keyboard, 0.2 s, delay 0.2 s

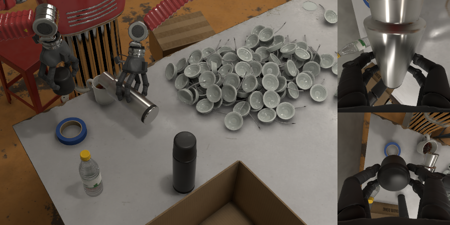R -359 1097 1043, -1 100 0, 61 0 79, 56, tips 19 -36 146, 18 36 146, -18 36 146, -18 -36 146. L -146 1267 1105, -13 76 -63, 52 60 61, 65, tips 19 40 146, 18 -41 146, -18 -41 146, -18 40 146. Camera 1402, -1 78 63, 100 1 0

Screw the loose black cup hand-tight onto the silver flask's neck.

R> x15 L> a2 f13 w1 i5 j6 x14
